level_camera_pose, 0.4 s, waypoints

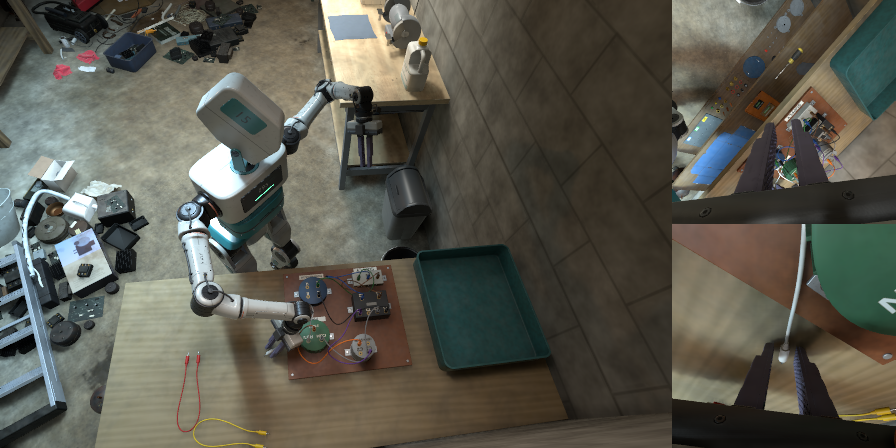R -160 1391 283, -43 85 -29, 56 0 -83, 26. L 184 1091 942, 13 82 -56, 81 -41 -41, 20. Base. Camera 1411, 5 86 52, 100 -6 0
R460848321457585471556500417026 L546773485513582444581459459020 B500500500

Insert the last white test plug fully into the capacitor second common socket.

R460849321457585471555500417000
